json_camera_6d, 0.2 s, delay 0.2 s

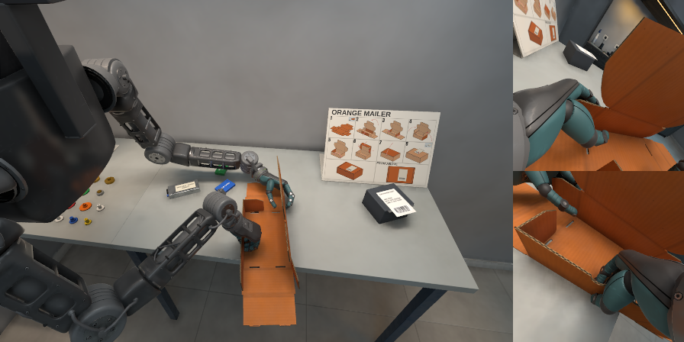R -40 238 858, -22 69 69, 98 14 17, 0, tips 16 39 122, 23 51 122, 4 52 122, -12 52 121. L 87 122 936, 6 87 -48, -100 6 -3, 35, tips 15 -26 124, 21 -77 125, 4 -74 125, -12 -75 122. Base. Camera 1607, -2 -75 -66
{"right": {"position": [-0.040, 0.238, 0.858], "rotation": [-0.020, -0.706, 0.708, 0.976, 0.140, 0.167], "gripper": 0.000, "thumb": [0.016, 0.039, 0.122], "index": [0.023, 0.051, 0.122], "middle": [0.004, 0.052, 0.122], "ring": [-0.012, 0.052, 0.121]}, "left": {"position": [0.087, 0.122, 0.936], "rotation": [-0.002, -0.483, -0.876, -0.998, 0.057, -0.029], "gripper": 0.035, "thumb": [0.015, -0.026, 0.124], "index": [0.021, -0.077, 0.125], "middle": [0.004, -0.074, 0.125], "ring": [-0.012, -0.075, 0.122]}, "base": [0.000, 0.000, 0.000]}

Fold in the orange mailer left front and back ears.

{"right": {"position": [-0.045, 0.246, 0.864], "rotation": [-0.025, -0.704, 0.710, 0.973, 0.146, 0.179], "gripper": 0.000, "thumb": [0.020, 0.071, 0.105], "index": [0.020, 0.036, 0.115], "middle": [0.004, 0.048, 0.120], "ring": [-0.012, 0.049, 0.120]}, "left": {"position": [0.088, 0.134, 0.925], "rotation": [-0.001, -0.485, -0.875, -0.998, 0.052, -0.027], "gripper": 0.028, "thumb": [0.015, -0.027, 0.124], "index": [0.021, -0.067, 0.126], "middle": [0.004, -0.074, 0.125], "ring": [-0.013, -0.074, 0.122]}, "base": [0.000, 0.000, 0.000]}
